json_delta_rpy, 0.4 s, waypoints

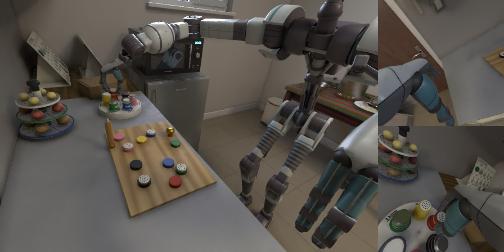R 742 -645 917, 0 0 -100, 71 -70 0, 36, tips 21 30 153, 30 87 154, 6 86 155. L 721 318 1079, 0 0 -100, -100 0 0, 119, tips 22 14 152, 30 -130 154, 6 -130 154. Base. Camera 1030 312 1311, -56 -63 -53, -78 61 10

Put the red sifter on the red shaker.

{"right": {"position": {"x": 0.0, "y": 0.0, "z": -1.7}, "rotation": {"roll": 0.0, "pitch": 0.1, "yaw": 0.0}, "grip": 0.33, "thumb": {"thumb_x": -0.1, "thumb_y": -2.3, "thumb_z": 0.1}, "index": {"index_x": 0.0, "index_y": 2.5, "index_z": 0.1}, "middle": {"middle_x": 0.0, "middle_y": 2.1, "middle_z": 0.0}}, "left": {"position": {"x": 0.2, "y": -0.2, "z": -0.1}}, "base": {"forward": 0.2, "left": -0.7, "turn_left": 0.0}}
